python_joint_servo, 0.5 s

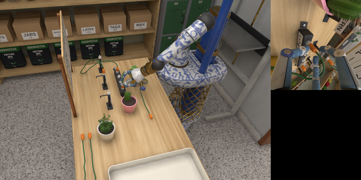R joints -89 38 -58 122 -44 17 101, 522 189 89, 70 -26 -66, 64 -17 75, 31, tips 0 -28 146, 18 10 147, -19 10 146. Torso joints 493. Base. Camera 752 1067 953, -23 -66 -71, -96 28 5
arm.servo_j([-1.558, 0.655, -1.020, 2.122, -0.768, 0.291, 1.766])
arm.gripper.move(0.031)
arm.move_thumb(0.000, -0.028, 0.146)
arm.move_index(0.018, 0.010, 0.147)
arm.move_middle(-0.019, 0.010, 0.146)
torso.move(0.493)
base.move(0.000, 0.000, 0.000)

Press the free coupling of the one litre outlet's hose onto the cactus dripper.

arm.servo_j([-1.679, 0.551, -1.067, 2.148, -0.771, 0.404, 1.750])
arm.move_middle(-0.018, 0.010, 0.146)
